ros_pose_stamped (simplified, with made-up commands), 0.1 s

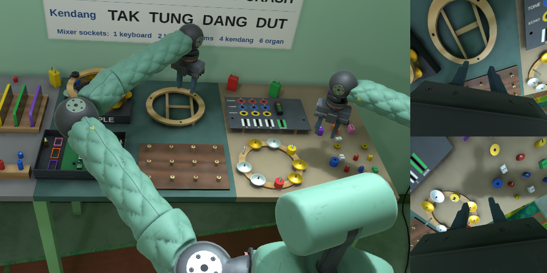R 768 -124 129, 1 0 -100, -21 -98 -1, 44. L 877 379 157, 0 0 -100, -41 -91 0, 44. Base. Camera -487 272 1166, 74 1 -67, 10 -99 10
right_pose: {position: {x: 0.7676, y: -0.1241, z: 0.1285}, orientation: {x: -0.994, y: 0.107, z: -0.003, w: 0.003}}
right_gripper: {position: 0.0444}
left_pose: {position: {x: 0.8767, y: 0.3790, z: 0.1567}, orientation: {x: 0.977, y: -0.211, z: 0.002, w: 0.001}}
left_gripper: {position: 0.0441}
base: {forward: 0.0000, left: 0.0000, turn_left: 0.000}

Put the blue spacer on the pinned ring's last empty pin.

right_pose: {position: {x: 0.7609, y: -0.1696, z: 0.1230}, orientation: {x: -0.999, y: 0.046, z: -0.003, w: 0.002}}
left_pose: {position: {x: 0.8768, y: 0.3793, z: 0.1565}, orientation: {x: 0.977, y: -0.211, z: 0.002, w: 0.002}}
base: {forward: 0.0000, left: 0.0001, turn_left: 0.000}
